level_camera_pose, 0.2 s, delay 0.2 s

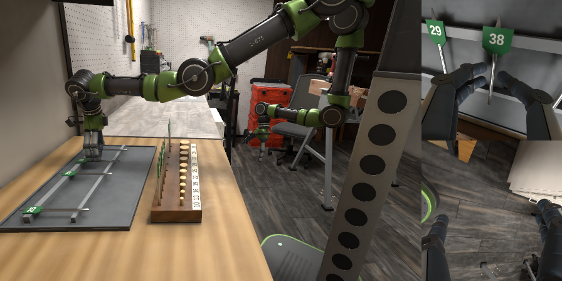R 262 486 1235, -28 93 26, -45 -36 82, 126, tips 0 -75 146, 12 74 147, -12 74 147. L -363 342 736, 8 96 -25, -8 26 96, 14, tips 0 17 145, 12 -15 146, -12 -15 147. Base. Camera 1177, 2 34 94, 100 -6 0
R566621559472593526455464582126t500500500i500500500m500500500 L409586434508596475492526596014t500500500i500500500m500500500 B500500500

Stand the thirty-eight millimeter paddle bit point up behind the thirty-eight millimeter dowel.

L409588434508596475492526596015
